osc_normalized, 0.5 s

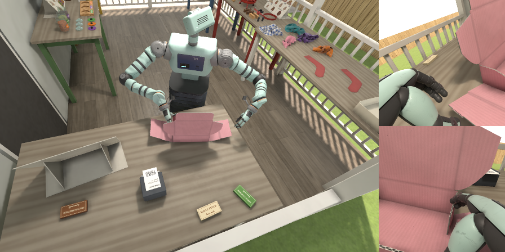R 498 -37 862, -1 64 -76, 100 5 4, 81, tips 13 -31 89, 18 110 90, 3 110 91. L 476 358 920, 6 -47 -88, -97 16 -16, 36, tips 13 -15 104, 18 -64 106, 4 -64 105. Base. Camera 1263 75 1839, -61 -2 -79, -12 99 7

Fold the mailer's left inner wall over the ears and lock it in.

[0.000, 0.000, 0.000, 0.000, 0.000, 0.000, -1.00, 0.000, 0.000, 0.000, -0.007, 0.006, -0.005, 0.000, 0.000, 0.000, -0.045, -0.073, -0.506, -0.183, 0.039, 0.201, 0.09, 0.000, 0.000, 0.000, 0.000, 0.000, 0.000, 0.000, 0.000, 0.000, 0.000, 0.000, 0.000]
